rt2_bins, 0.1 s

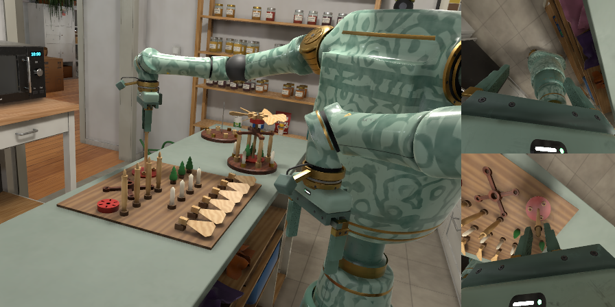R 435 -600 173, 0 0 -100, 3 -100 0, 24. L 298 163 160, -1 0 -100, 0 -100 0, 110. Base. Camera 683 639 504, -39 -87 -30, -92 38 10

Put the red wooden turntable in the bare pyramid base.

0 128 128 128 128 128 128 238 128 128 128 128 128 128 0 128 128 128
